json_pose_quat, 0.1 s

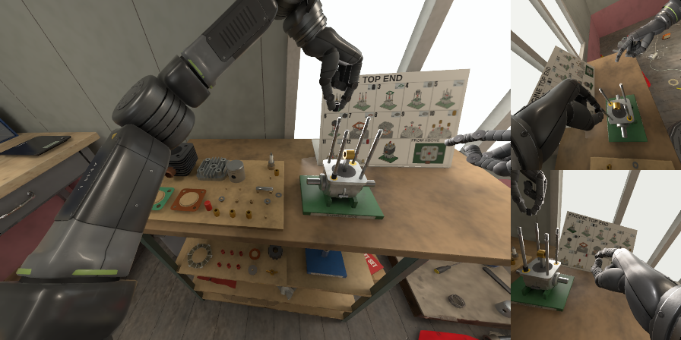R 528 -192 180, 29 49 -82, 92 9 38, 0, tips 33 78 94, 29 110 121, 5 40 64, -10 38 59, -22 37 55. L 580 43 270, -18 -12 -98, -58 81 0, 0, tips 15 -36 124, 16 -58 125, 7 -45 63, -10 -43 56, -22 -42 51. Base. Head 25 30. Camera 170 37 408, 68 37 -64, 41 -91 -8
{"right": {"position": [0.528, -0.192, 0.180], "rotation": [0.043, -0.607, -0.737, -0.294], "gripper": 0.000, "thumb": [0.033, 0.078, 0.094], "index": [0.029, 0.110, 0.121], "middle": [0.005, 0.040, 0.064], "ring": [-0.010, 0.038, 0.059], "little": [-0.022, 0.037, 0.055]}, "left": {"position": [0.580, 0.043, 0.270], "rotation": [0.103, 0.304, -0.947, 0.032], "gripper": 0.000, "thumb": [0.015, -0.036, 0.124], "index": [0.016, -0.058, 0.125], "middle": [0.007, -0.045, 0.063], "ring": [-0.010, -0.043, 0.056], "little": [-0.022, -0.042, 0.051]}, "base": [0.000, 0.000, 0.000], "head": [0.435, 0.525]}

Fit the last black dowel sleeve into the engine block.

{"right": {"position": [0.528, -0.193, 0.180], "thumb": [0.032, 0.078, 0.094], "ring": [-0.010, 0.037, 0.059]}, "left": {"position": [0.597, -0.006, 0.270], "rotation": [0.098, 0.311, -0.945, 0.033], "thumb": [0.017, -0.047, 0.121], "index": [0.017, -0.049, 0.122], "ring": [-0.011, -0.044, 0.055], "little": [-0.021, -0.042, 0.051]}}
